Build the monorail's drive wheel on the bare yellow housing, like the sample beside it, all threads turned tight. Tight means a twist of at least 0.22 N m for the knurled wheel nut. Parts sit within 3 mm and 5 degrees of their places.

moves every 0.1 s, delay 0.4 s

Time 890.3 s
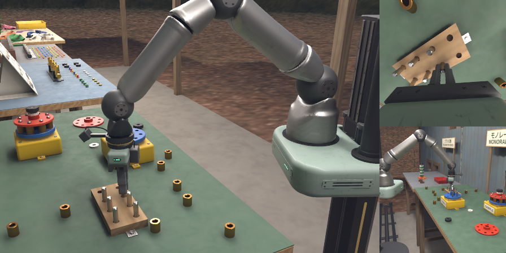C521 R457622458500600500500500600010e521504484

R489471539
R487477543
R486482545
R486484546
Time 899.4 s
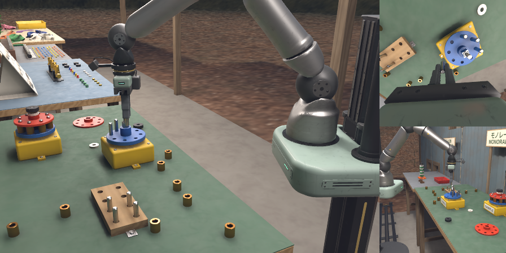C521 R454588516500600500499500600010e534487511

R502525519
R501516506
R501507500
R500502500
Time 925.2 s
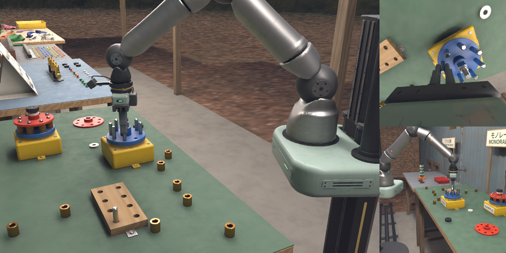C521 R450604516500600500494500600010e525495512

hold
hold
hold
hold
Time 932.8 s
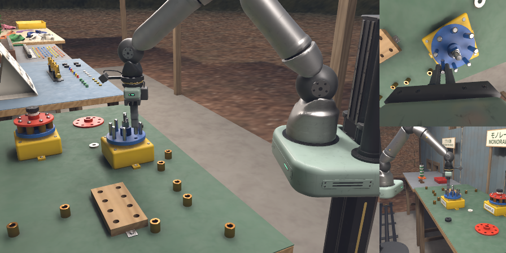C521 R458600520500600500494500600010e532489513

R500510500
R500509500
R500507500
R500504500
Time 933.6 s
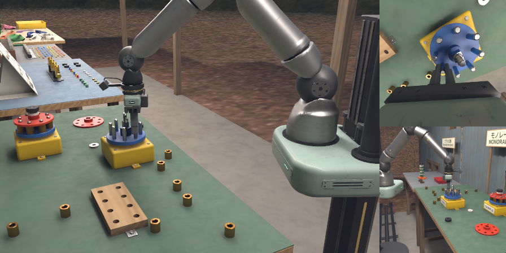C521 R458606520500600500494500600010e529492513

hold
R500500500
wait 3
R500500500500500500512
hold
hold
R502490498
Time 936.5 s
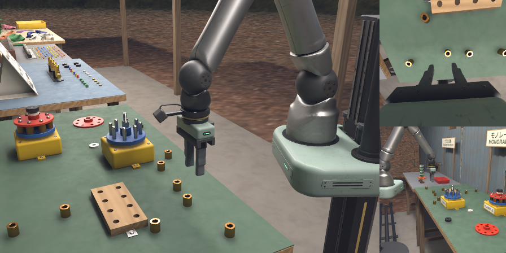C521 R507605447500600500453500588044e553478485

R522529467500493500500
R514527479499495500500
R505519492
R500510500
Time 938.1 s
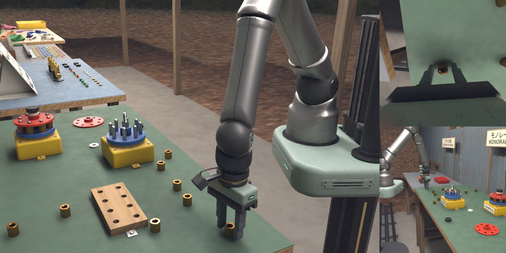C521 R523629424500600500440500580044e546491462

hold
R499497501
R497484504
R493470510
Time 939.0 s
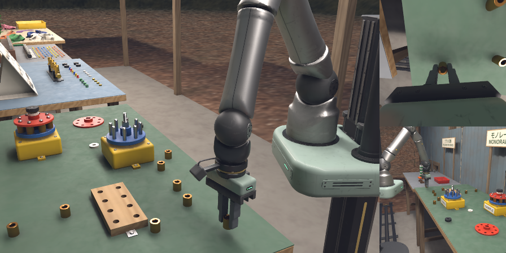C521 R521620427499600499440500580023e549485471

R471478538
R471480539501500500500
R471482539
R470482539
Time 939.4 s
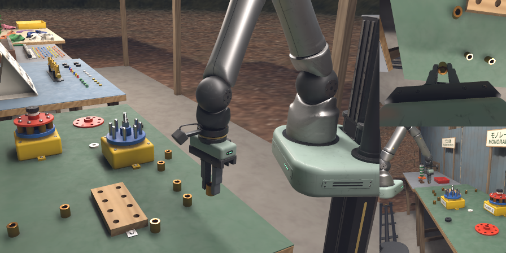C521 R510607442500600499440500580023e551479485

R470483540
R470485540
R470486541
R470486541
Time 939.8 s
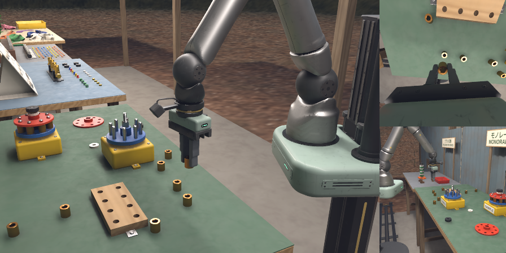C521 R497599459500600500440500580023e552477494

R470487541
R470489541
R469490541
R469490541
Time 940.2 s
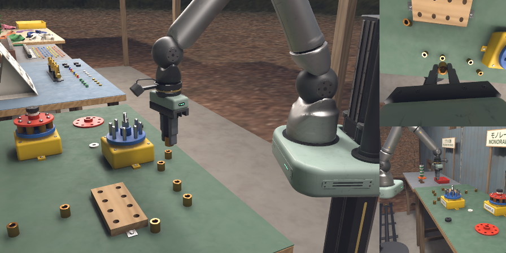C521 R484592477500600500440500580023e550477501

R469491541
R469493541
R469495541
R469497542
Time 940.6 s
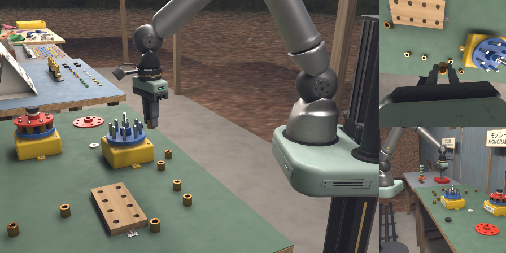C521 R470587495500600500440500580023e545480507

R469499542
R469503541
R470508540
R475519535
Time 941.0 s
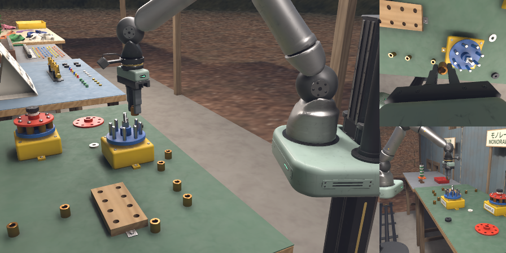C521 R457584513500600500440500580023e536486514

R481527526
R490524513
R497516504
R500507500
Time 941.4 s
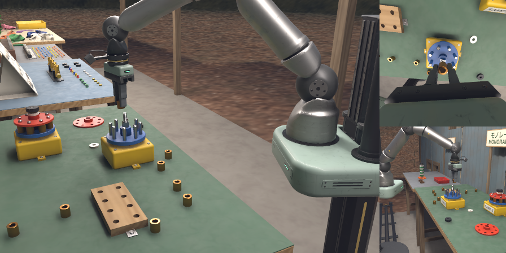C521 R444586531500600500440500580023e526496522

hold
hold
hold
R500505500
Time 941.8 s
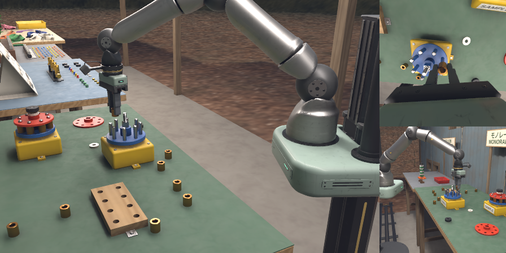C521 R440596536500600500440500580023e522501524

R500511499
R499517499
R500521500
R500524500
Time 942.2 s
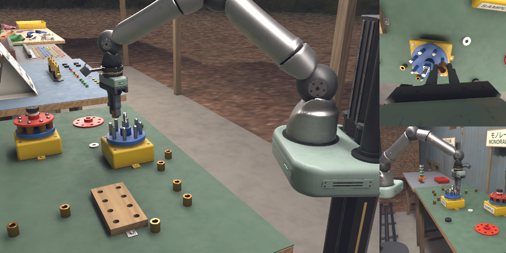C521 R440596536500600500440500580023e522501524

R500522500
R500513500
hold
hold
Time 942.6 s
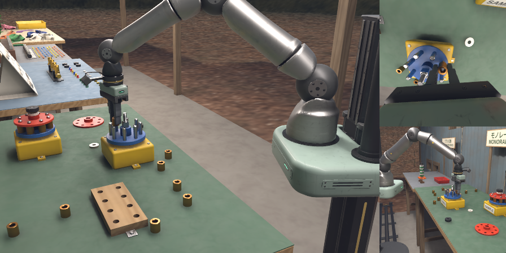C521 R440606536500600500440500580023e519505525

hold
hold
hold
hold
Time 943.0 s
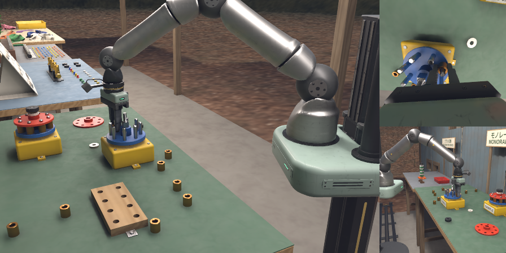C521 R440608536500600500440500580023e518506525

R500500500
hold
hold
hold
R500500500500500500510
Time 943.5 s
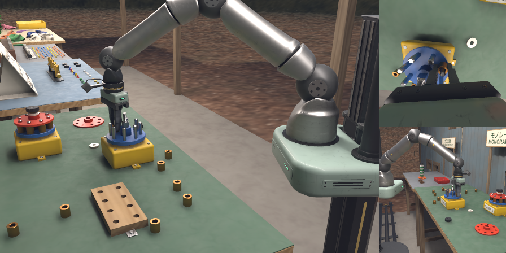C521 R440608536500600500440500580023e518506525

R500500500500500500508
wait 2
R500499500
R500489500
R500475500500500500513
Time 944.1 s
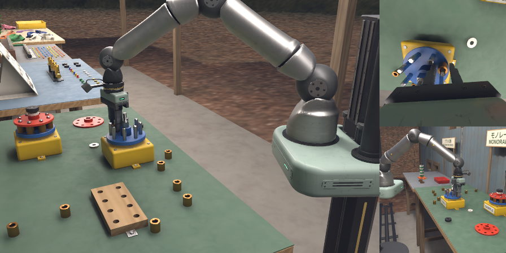C521 R440608536500600500440500580031e518506525

R499461500500503500500
R499454498500506499500
R504458486500507499500
R510470469500508500500
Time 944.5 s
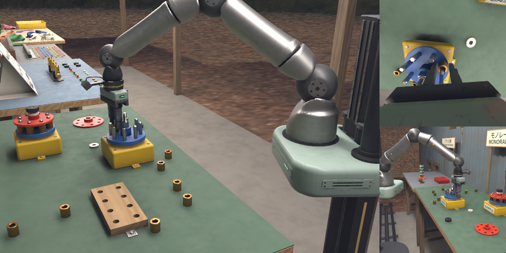C521 R440605536500600500440500580033e519505525

R516481456500508500500
R518491453500508500500
R518499452500508500500
R518503451500508500500
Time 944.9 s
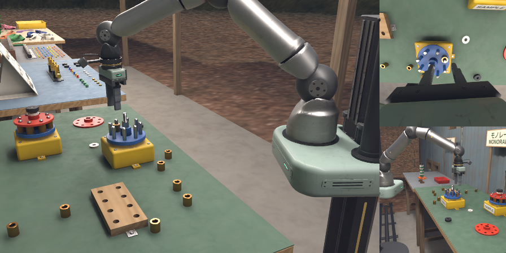C521 R441586529500600500448500586044e526496520

R518506451499509499500
R518508452499509500500
R519510452500508500500
R519511452500508500500
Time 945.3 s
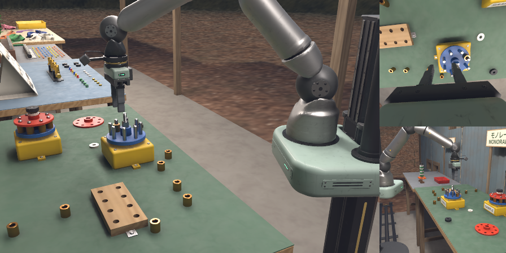C521 R449584508500600500459499591044e532489510

R518513452500508500500
R518514453500508500500
R518515453499508499500
R518516454499508499500
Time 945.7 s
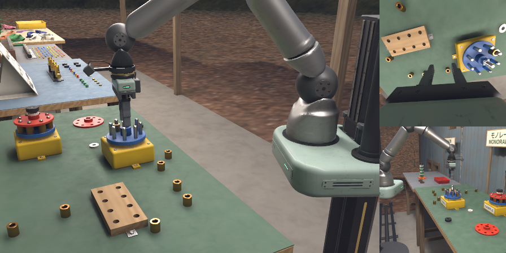C521 R457588487500600500472500596044e536486500

R517517454500508500500
R517518454500508500500
R517520455500508500500
R518521456500508500500
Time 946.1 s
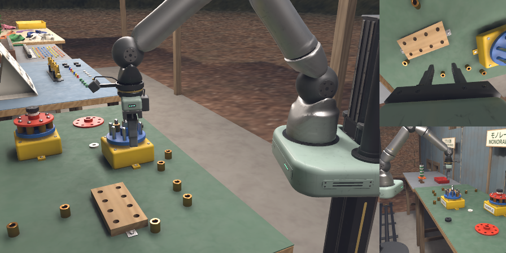C521 R465595466500600500484500599044e537486491

R518523456499508500500
R516525458499508500500
R514530463500508500500
R512533469500507500500
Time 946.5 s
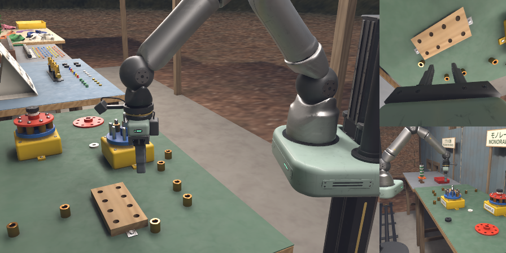C521 R473604446500600500496500600044e536490480

R507528481500505500500
R502518494
R500509500
hold
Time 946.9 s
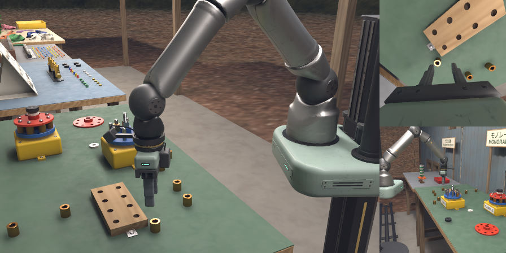C521 R479615431500600500507500600044e535495471

hold
hold
hold
hold
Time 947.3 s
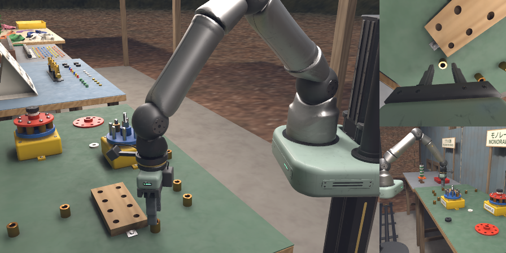C521 R480622428500600500510500599044e533500465

hold
hold
R501513500
R501523501
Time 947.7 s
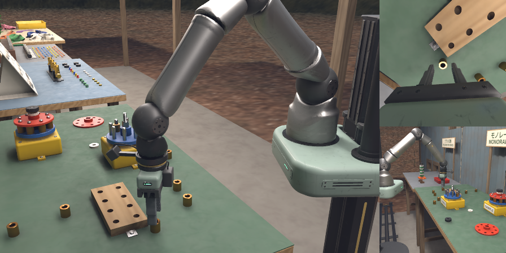C521 R480622428500600500510500599044e533500465

R500519501
R500508500
R500503500
hold
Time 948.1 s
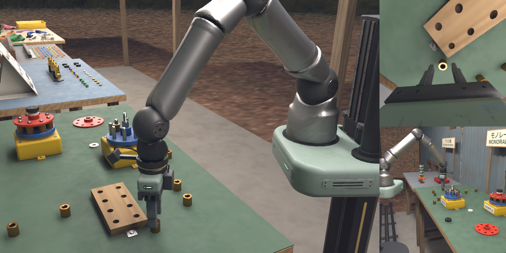C521 R480627428501600500510500599044e531502464

hold
R500499500499500501460
R500499500500500500460
R500500500500500500476
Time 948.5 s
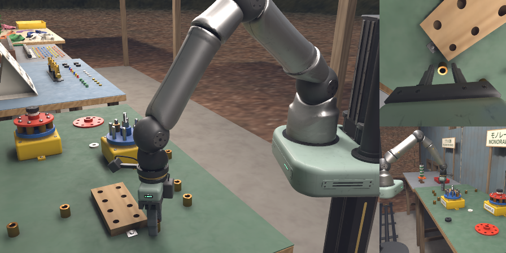C521 R480629428500600500510500599044e530504463

hold
R500497501
R500484504500498500500
R498470509500495500500
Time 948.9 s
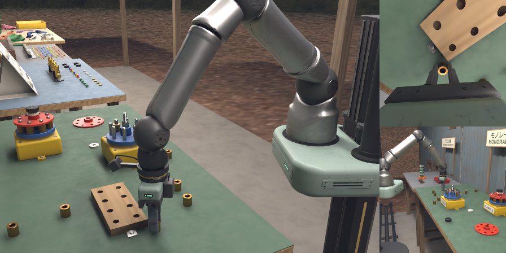C521 R480629428500600500510500599022e530503464

R495464520500492500500
R492465531500490499500
R491469538500489499500
R490473542501490500500
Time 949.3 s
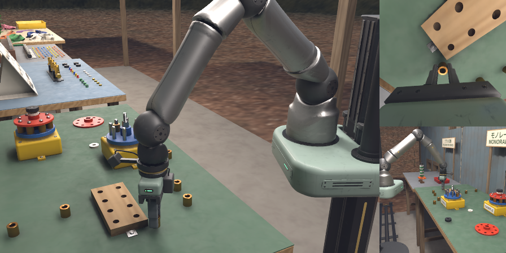C521 R480622430500600500506500600022e532499467

R489477544501490500500
R489479546500490500500
R488482547500490500500
R489484547500490500500
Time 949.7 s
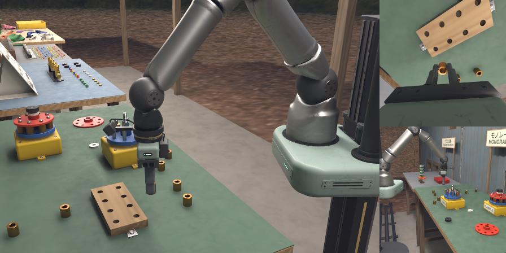C521 R476609446500600500491500600022e535490480

R489485547500490500500
R488486547500489500500
R488487548501489500500
R488489548501490500500
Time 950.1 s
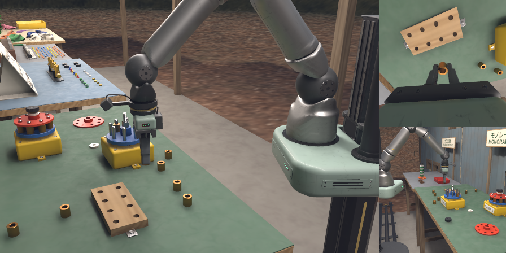C521 R472601464500600500477500597022e537486489

R489490548500490500500
R488491549500490500500
R488492549500490500500
R488495548500490500500
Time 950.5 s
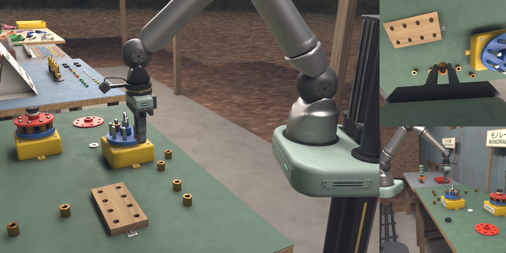C521 R466595488500600500460500592022e538484502

R489500546501490500500
R490506541501491500500
R494510524
R498512508500498500500
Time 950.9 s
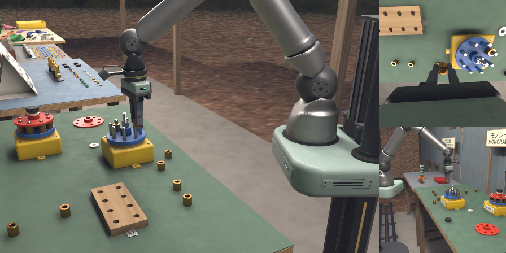C521 R461591506500600499448501585022e538484510

R500507500
hold
hold
R500500499
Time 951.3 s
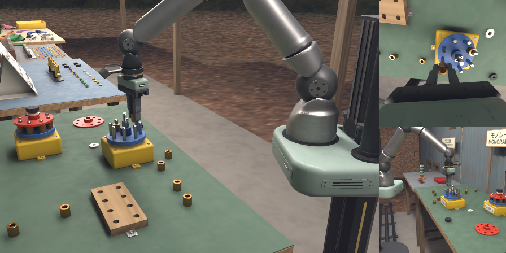C521 R458595520500600500439500579022e534488517

R500501499
R500505499
R500511499
R499517500
R499521500
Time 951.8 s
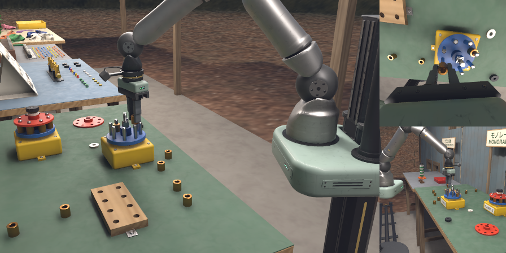C521 R458596520500600500439500579022e534488517

R500523500500500501500
R500522500
R500513500
hold
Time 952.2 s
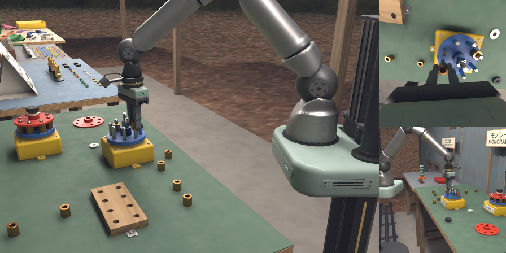C521 R458603520501600500439500579022e531491518

R500502500
hold
hold
hold
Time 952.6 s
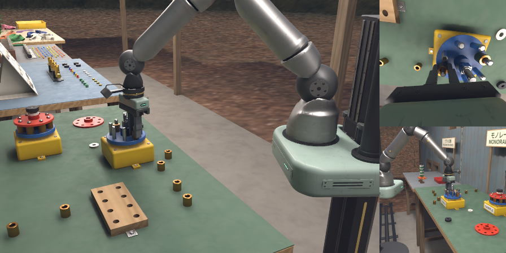C521 R458608520500600500439500579022e528493518

hold
hold
hold
R500500500
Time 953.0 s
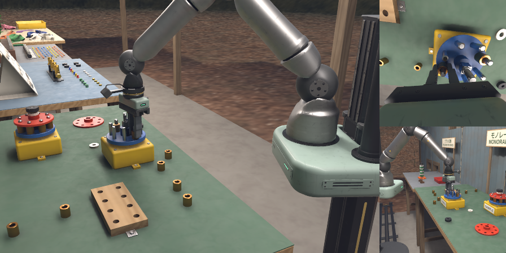C521 R458608520500600500439500579022e528493518

hold
hold
hold
R500500500500500500510
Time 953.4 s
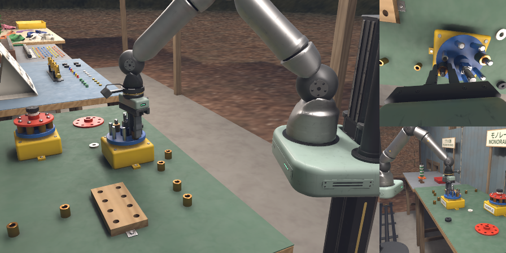C521 R458608520500600500439500579022e528493518

R500500500500500500508
hold
hold
R500496500500500500513
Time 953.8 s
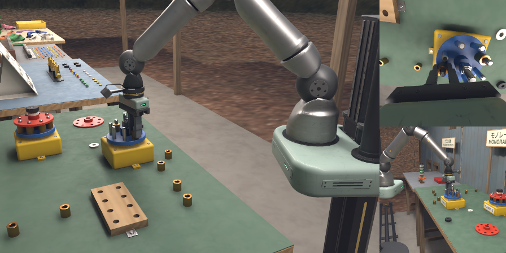C521 R458608520500600500439500579025e529493518

R500482500
R502469496500503500500
R512470481500508500500
R522480465500512500500
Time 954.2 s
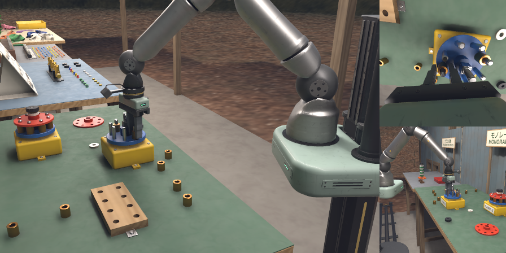C521 R458608520500600500439500579035e529493518

R528492456500514500500
R530500454500515500500
R530505453500515500500
R530508453500515500500
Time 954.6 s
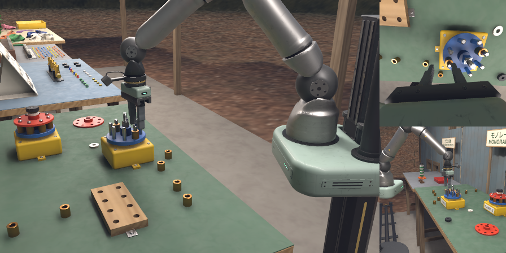C521 R463597512500600500448500585043e537485513

R530510454500515500500
R529512454500515500500
R529515454500515499500
R528517455499515499500
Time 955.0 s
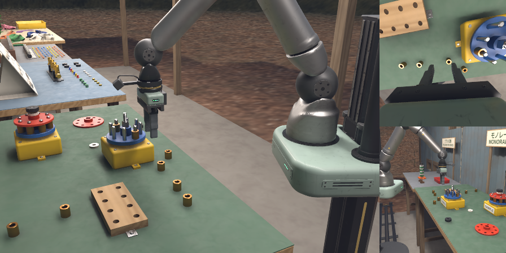C521 R476598491500600500469500595043e544480503

R528520457499515500500
R526525460500515500500
R521532466500514500500
R515534475500512500500
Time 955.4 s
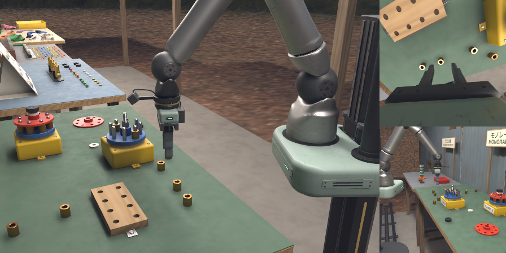C521 R487604473500600500488500599043e546479495

R508525487
R502515497499502500500
R500506501
hold
